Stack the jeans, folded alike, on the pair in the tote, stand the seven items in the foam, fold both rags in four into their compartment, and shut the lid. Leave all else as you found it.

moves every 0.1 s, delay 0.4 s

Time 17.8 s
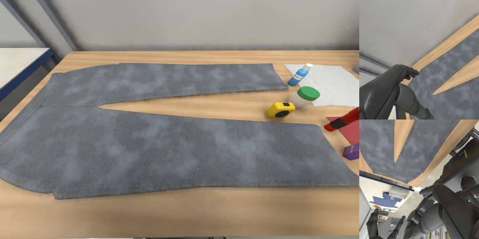C557 R498477286402494518488593465096t515488623i521606624m504606625r487607622l472604602e606499260 L455477299500600494500494400096t515512623i521394624m504394625r487393622l472396602e408484250 E500538

R501487498442508511500
R503481503440507514500
R505474513436507519500
R510468528438508524500
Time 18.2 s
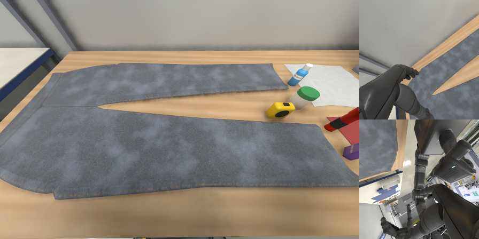C557 R497474285408499539464544418096t515488623i521606624m504606625r487607622l472604602e609501260 L455477299500600494500494400096t515512623i521394624m504394625r487393622l472396602e408484250 E500538

R515469544447511526500
R520474556459517526500e506511502
R525483564469522522500e505508500
R531493568476527517500e505507500
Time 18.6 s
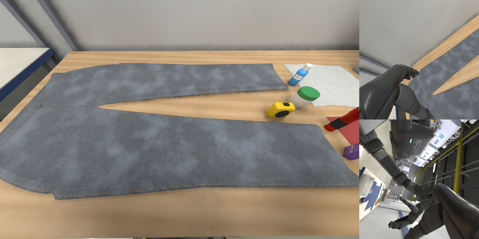C557 R498467287411518542454461420096t515488623i521606624m504606625r487607622l472604602e612505260 L455477299500600494500494400096t515512623i521394624m504394625r487393622l472396602e408484250 E500538

R536503569480529512500e504508502
R541512568481531508500e503508503 L500499498
R545524568480531503500e502508504
R549529563480530500500e501507504
